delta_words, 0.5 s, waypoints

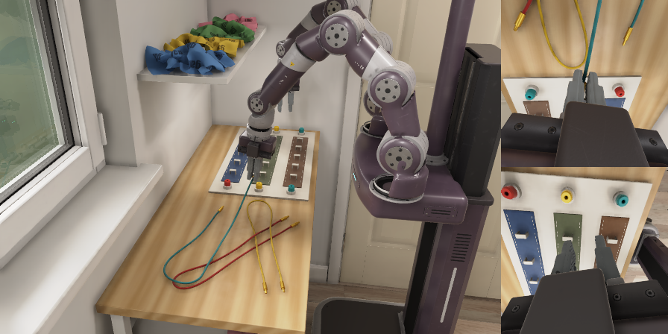R 131 583 1632, 0 100 0, 100 0 9, 29. L 9 606 1135, -11 99 3, -95 -11 30, 8. Base. Camera 713, 0 46 89, 100 0 0

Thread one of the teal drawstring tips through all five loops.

R right 0 L right 91 down 24 away 76 tipnear 1 ccw 6 tipright 5 close 7 B500500500
